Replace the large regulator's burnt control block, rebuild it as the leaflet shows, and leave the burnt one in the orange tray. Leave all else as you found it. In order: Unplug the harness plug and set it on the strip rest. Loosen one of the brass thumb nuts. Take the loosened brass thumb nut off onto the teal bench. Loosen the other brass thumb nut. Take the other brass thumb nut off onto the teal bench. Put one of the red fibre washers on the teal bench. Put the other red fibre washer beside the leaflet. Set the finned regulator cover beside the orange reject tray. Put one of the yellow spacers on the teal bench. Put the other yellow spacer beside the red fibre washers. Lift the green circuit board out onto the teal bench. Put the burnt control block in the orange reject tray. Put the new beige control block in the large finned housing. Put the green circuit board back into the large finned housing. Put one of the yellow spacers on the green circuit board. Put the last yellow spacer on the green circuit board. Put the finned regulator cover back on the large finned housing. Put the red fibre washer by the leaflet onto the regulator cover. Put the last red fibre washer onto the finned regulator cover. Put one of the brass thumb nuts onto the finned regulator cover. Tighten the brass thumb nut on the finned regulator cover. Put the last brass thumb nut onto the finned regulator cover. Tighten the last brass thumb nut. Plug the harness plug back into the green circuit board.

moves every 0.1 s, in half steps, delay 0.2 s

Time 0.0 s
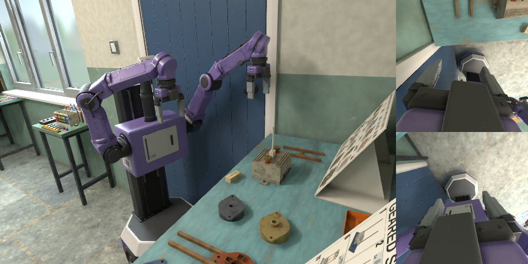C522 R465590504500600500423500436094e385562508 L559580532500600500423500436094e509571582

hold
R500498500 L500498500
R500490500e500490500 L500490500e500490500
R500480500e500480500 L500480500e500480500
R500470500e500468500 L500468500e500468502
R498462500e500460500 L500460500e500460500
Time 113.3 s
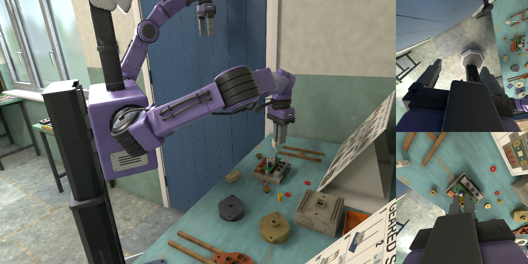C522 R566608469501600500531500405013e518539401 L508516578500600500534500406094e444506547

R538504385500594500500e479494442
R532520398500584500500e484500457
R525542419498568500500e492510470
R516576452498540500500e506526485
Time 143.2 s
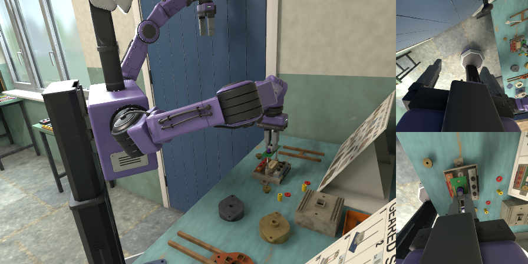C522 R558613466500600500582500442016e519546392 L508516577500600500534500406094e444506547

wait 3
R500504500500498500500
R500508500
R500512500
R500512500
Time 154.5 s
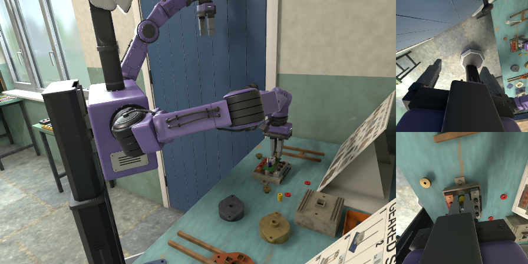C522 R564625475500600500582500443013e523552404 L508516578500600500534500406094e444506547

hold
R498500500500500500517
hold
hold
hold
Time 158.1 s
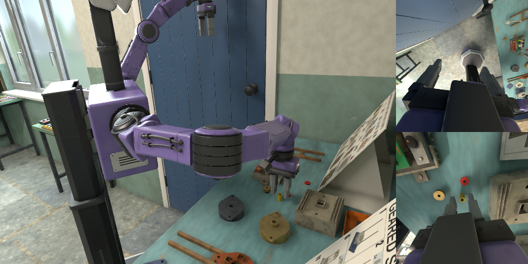C522 R554634426500600500582500443030e504559361 L508516577500600500534500406094e444506547

hold
hold
R500498500500500500470
hold
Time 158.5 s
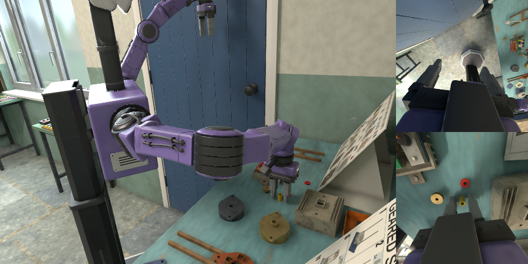C522 R554637426500600500582500443030e504559362 L508516577500600500534500406094e444506547

hold
R500500500
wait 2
R500472500
R500440500e489492490
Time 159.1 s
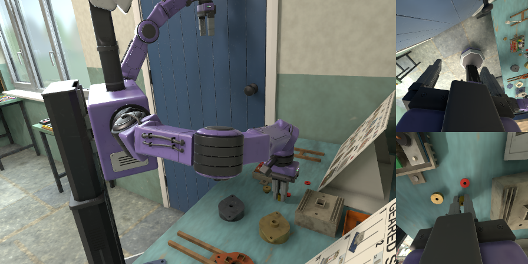C522 R554637426500600500582500443013e504559362 L508516578500600500534500406094e444506547

R500404500
R497392504
R499400522
R497422548
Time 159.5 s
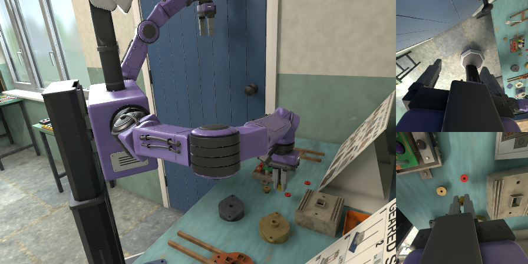C522 R554624426500600500582500443013e503558360 L508516577500600500534500406094e444506547

R495454582
R491480608e548470568
R490498618
R489502610
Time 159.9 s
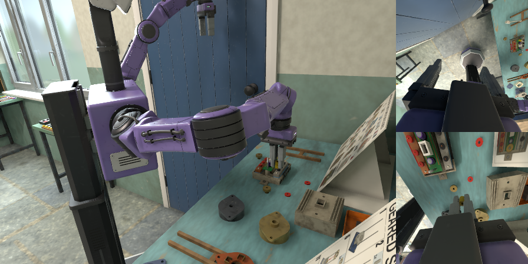C522 R553611436500600500582500443013e506551365 L508516577500600500534500406094e444506547

R494508580
R496514550
R499514522
hold
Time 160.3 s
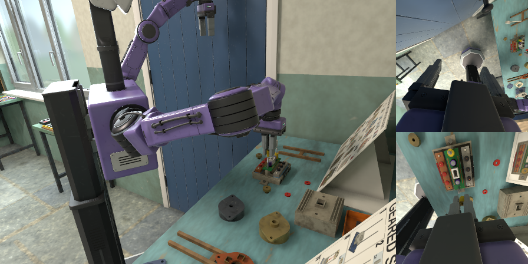C522 R552612455500600499582500443013e514546380 L508516578500600500534500406094e444506547

hold
hold
hold
hold
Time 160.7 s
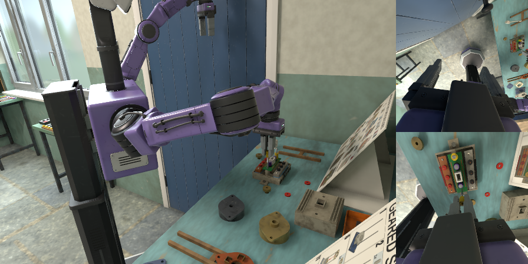C522 R551613457500600500582500443013e515546382 L508516577500600500534500406094e444506547

R500504500
R500508500
R498512500
R498512500
R500514500
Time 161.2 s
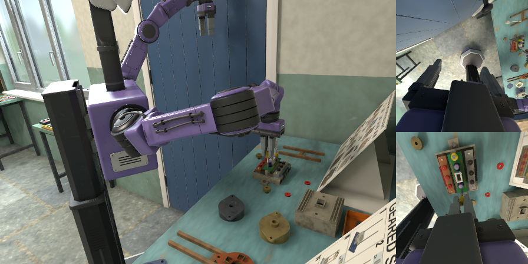C522 R551614457500600500582500443013e515546382 L508516577500600500534500406094e444506547

R500514500
R500514500
R500512500
R500512500e503514496
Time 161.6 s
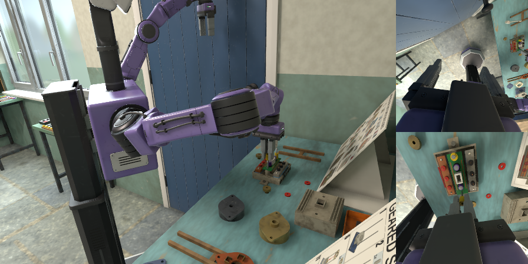C522 R551617457500600500582500443013e516547382 L508516578500600500534500406094e444506547

R500512500e501512494
R500514500
R500514500
R500512500
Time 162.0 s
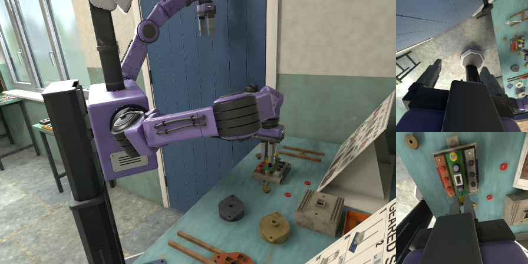C522 R551619457500600500582500443013e516549382 L508516578500600500534500406094e444506547

R500512500
R500512500
R498514500
R498512500
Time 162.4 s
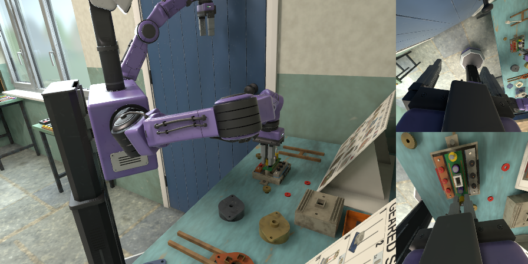C522 R551622457500600500582500443013e516550382 L508516578500600500534500406094e444506547

R500514500
R500514500
R500510500
R500504500
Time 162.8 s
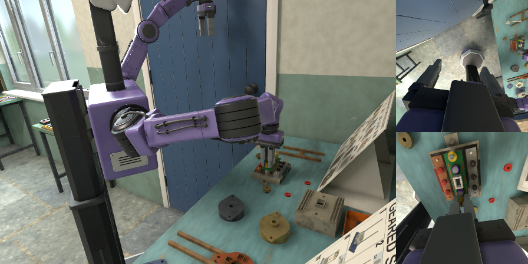C522 R551624457500600500582500443013e517551383 L508516578500600500534500406094e444506547

hold
hold
R500500500500500500517
hold
hold
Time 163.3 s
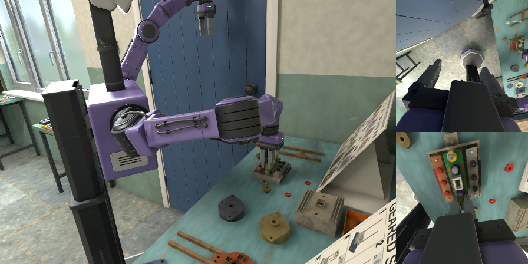C522 R551625457500600500582500443013e517551383 L508516578500600500534500406094e444506547

hold
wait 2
R498474500
R500448500
R501418496e487472490
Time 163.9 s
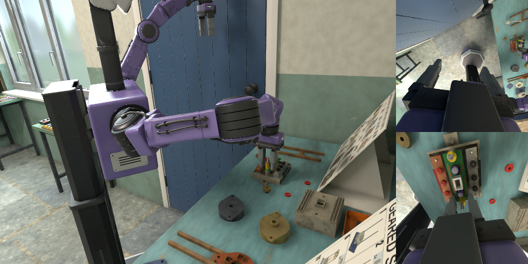C522 R551625457500600500582500443030e517551383 L508516578500600500534500406094e444506547

R504408490500500500506e486472488
R513422468e481480477
R525448443e479494464
R537478417
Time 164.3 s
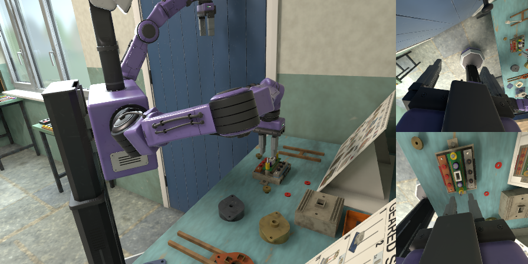C522 R552610456500600500582500443036e515547381 L508516578500600500534500406094e444506547

R545492404
R547500396
R547500394
R547500394e474526459
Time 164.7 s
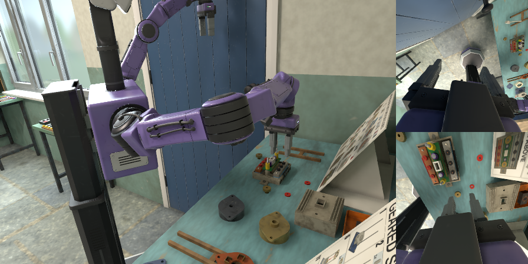C522 R559606440500600500582500443036e510547373 L508516577500600500535500406094e444506547

R547500394e477526464
R547502396e478520470
R546504400e481516477
R537514417e488516484
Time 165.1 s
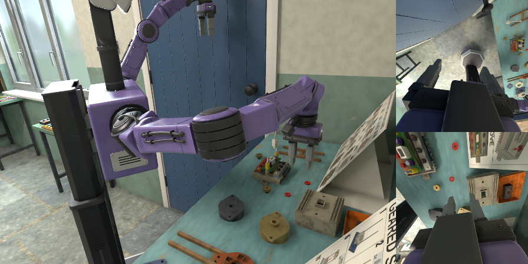C522 R568606419500600501582500443036e505551365 L508516578500600500534500406094e444506547

R528528438
R518550462
R509564479
R503564492
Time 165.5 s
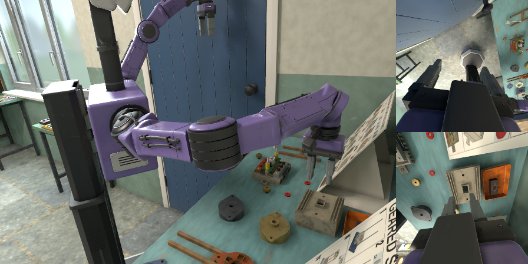C522 R575609404500600500582500443036e503554361 L508516577500600500534500406094e444506547

R500552498
R500530500
hold
hold
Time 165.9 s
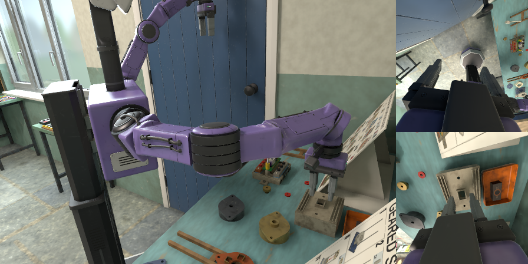C522 R576621403500600500582500443036e503557361 L508516577500600500534500406094e444506547

hold
R500512502
R500524502
R500530500
R500526500
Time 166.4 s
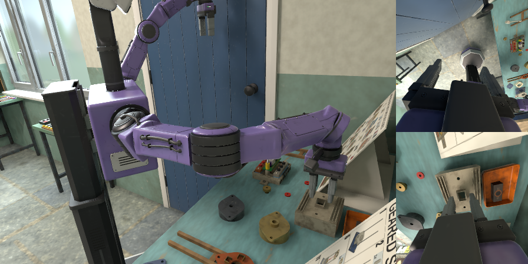C522 R576622403500600500582500443036e504558361 L508516578500600500534500406094e444506547

R500518500
hold
hold
hold
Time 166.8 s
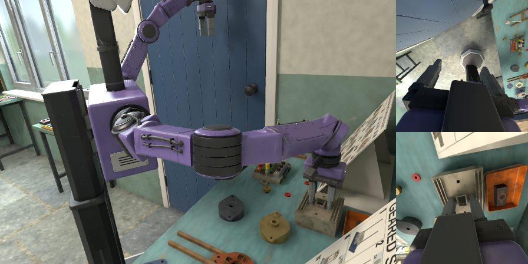C522 R576627403500600500582500443036e504559361 L508516577500600500534500406094e444506547

R500498500500500500464
hold
hold
hold
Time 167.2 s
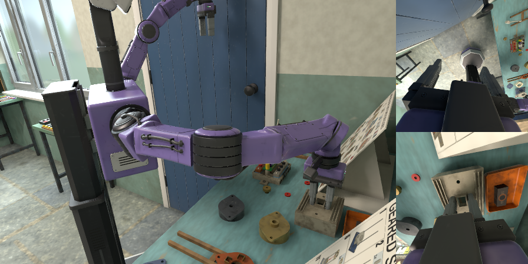C522 R576627403500600500582500443024e504559361 L508516578500600500534500406094e444506547

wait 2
R498472502
R498440502
R500404502e491484494
R500382500
R500372500
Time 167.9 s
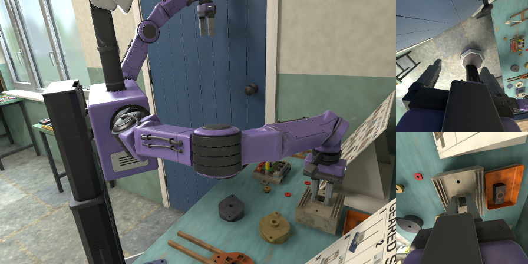C522 R576623403500600500582500443024e504558361 L508516577500600500534500406094e444506547

R500372502
R496388515
R488408535
R479440568
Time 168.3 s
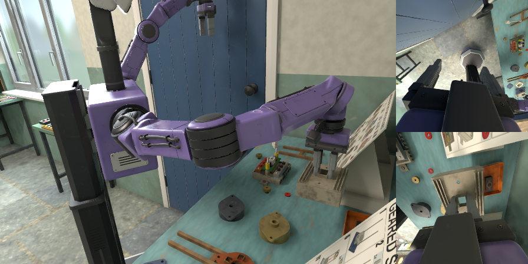C522 R576600403500600500582500443024e503552362 L508516577500600500534500406094e444506547

R473470595e518478529
R468490614
R467498620
R465498622
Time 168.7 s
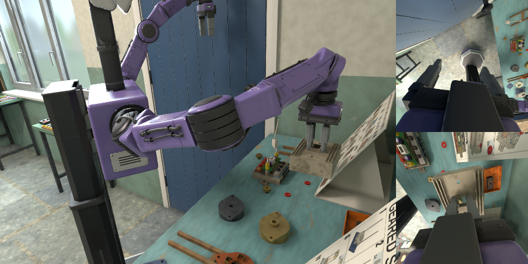C522 R572587414500600500582500443024e505546366 L508516577500600500534500406094e444506547

R465498622e526478555
R465496622
R465498622
R468504616
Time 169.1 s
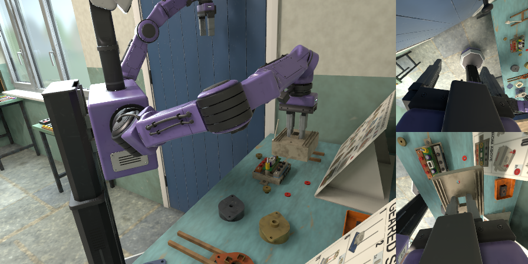C522 R566587437500600499582500443024e510541376 L508516577500600500534500406094e444506547

R469514606e522490564
R478542577
R486570548
R495596519
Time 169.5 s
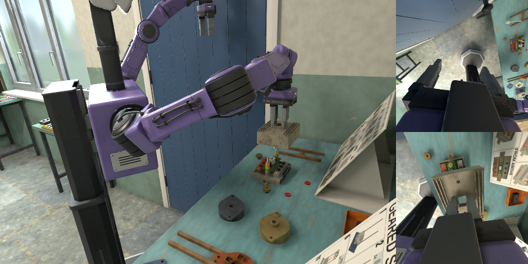C522 R560589459500600499582500443024e514537389 L508516578500600500534500406094e444506547

R499602506e516544499
R500590498
R500568498
R500536498
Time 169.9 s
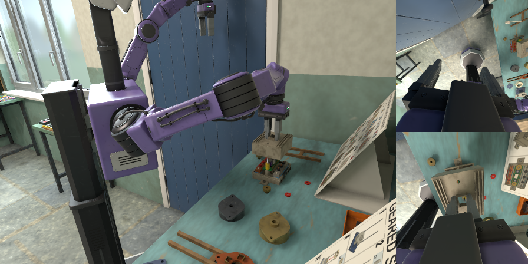C522 R558605466500600499582500443024e518542393 L508516578500600500534500406094e444506547

R498514500
R498500500
hold
hold
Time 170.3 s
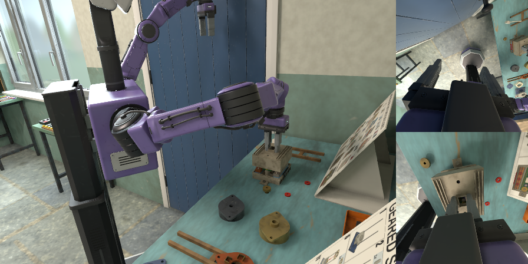C522 R558614466500600500582500443024e519546392 L508516578500600500534500406094e444506547

R500500500
R500502500
R500506500500502498500
R500508500
R500510498
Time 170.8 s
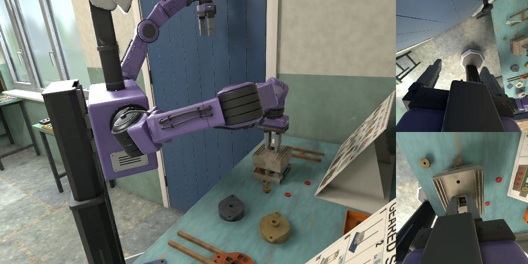C522 R558614466500600500582500443024e519546392 L508516578500600500534500406094e444506547

R500512498
R500512500
R500512500
R500510500
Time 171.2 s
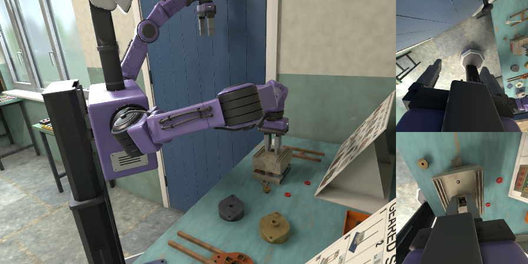C522 R558617466501600500582500442024e519547392 L508516578500600500534500406094e444506547

R498510500
R498510500
R498510500
R500506500
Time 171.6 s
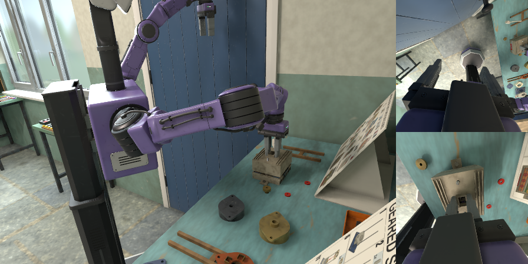C522 R558619466501600500582499442024e520548392 L508516578500600500534500406094e444506547

hold
hold
R500500500500500500515
R500500500500500500512
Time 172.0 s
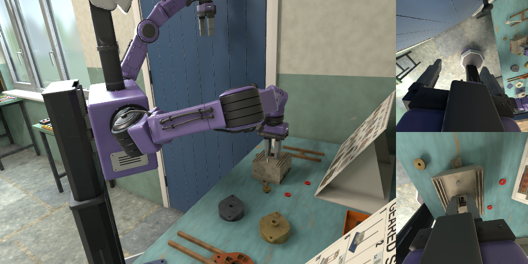C522 R558621466500600500581500442024e520549393 L508516578500600500534500406094e444506547

hold
hold
hold
hold
R500478500e498498498
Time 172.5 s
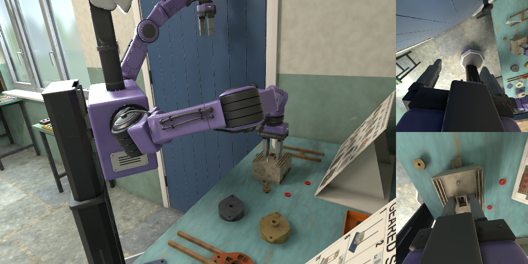C522 R558621466500600500581500442036e520549393 L508516578500600500534500406094e444506547

R502460498500504500494
R514458490500524500500
R528474478500548500500
R544488464500578500500e495486495
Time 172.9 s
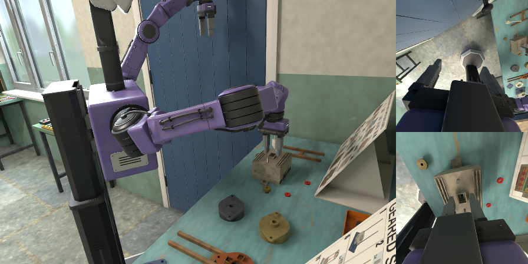C522 R558616466500600500580500440036e519548392 L508516578500600500534500406094e444506547

R558496454500600500500e496490497
R567498450500612500500e496488501
R567500450500616500500e497490506
R564502451500616498500e500490510
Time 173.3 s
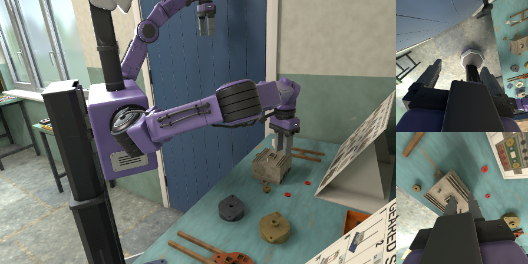C522 R567614459500600500538500408030e518545392 L508516578500600500534500406094e444506547

R560506455500612498500e502494512
R549516461500594500500e504500513
R537528471500572500500e506508513
R523548481500540500500e509518509
